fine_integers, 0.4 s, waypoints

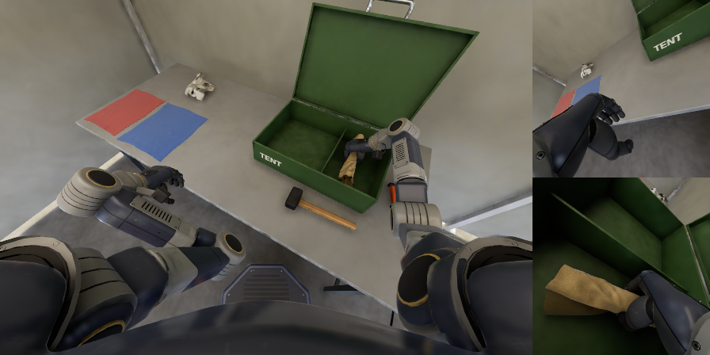R 581 -367 26, -8 -10 -99, 63 76 -13, 0, tips 13 35 123, 22 49 125, 4 50 124, -12 56 121, -28 74 111. L 364 282 159, 0 0 -100, -99 15 0, 43, tips 15 -18 124, 21 -76 125, 4 -76 125, -13 -77 121, -28 -79 110. Base. Head 0 57. Camera 102 -1 648, 54 0 -84, 0 -100 0
58121,-36672,2637,-10451,-29111,1926,0,1340,3496,12348,2179,4918,12488,426,5036,12384,-1227,5571,12126,-2831,7419,11065,36391,28245,15939,-20501,23795,21,4319,1451,-1785,12424,2079,-7589,12542,385,-7620,12519,-1268,-7666,12137,-2771,-7886,10955,0,0,0,0,9959

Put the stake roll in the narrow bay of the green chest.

58353,-36205,2144,-10478,-29214,1677,2354,1585,2843,12493,2062,7013,12503,390,6792,12578,-1241,6423,12166,-2722,6618,10946,36417,28220,15939,-20508,23802,12,4331,1467,-1841,12426,2076,-7540,12539,389,-7607,12515,-1265,-7661,12137,-2747,-7832,10954,-5,-13,0,30,9943
